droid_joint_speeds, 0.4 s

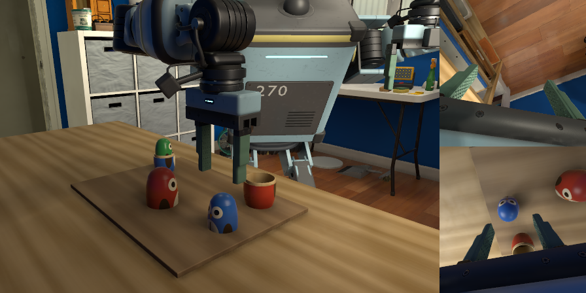R joints 132 30 -98 67 98 -89 -95, 645 -236 101, -1 0 -100, -75 -66 1, 64. L joints 144 50 -87 123 111 -98 75, 411 203 204, 0 0 -100, 0 100 0, 110. Torso joints 298. Base. Camera 1144 -267 281, -96 6 -28, 6 100 0

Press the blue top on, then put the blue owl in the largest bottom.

[-0.07, -0.04, 0.02, -0.08, -0.03, 0.04, -0.25, 0.41, 0.00, 0.00, 0.00, 0.00, 0.00, 0.00, 0.00, 0.00, 0.000, 0.000, 0.000, 0.000]
